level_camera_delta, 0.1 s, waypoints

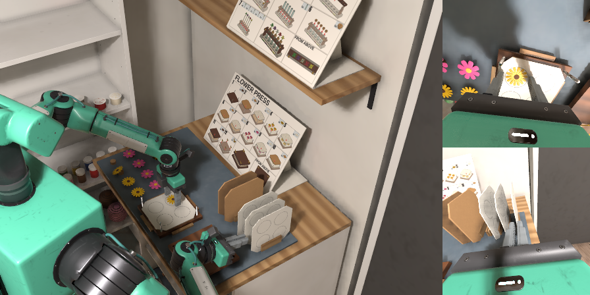R 70 1258 1069, 81 26 53, 55 0 -84, 6. L -163 1323 1314, 0 100 0, 59 0 -81, 55. Base. Camera 1366, 0 64 77, 100 0 0

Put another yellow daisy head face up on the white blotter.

R500500500501500500502 L500481500501501500500 B500500500
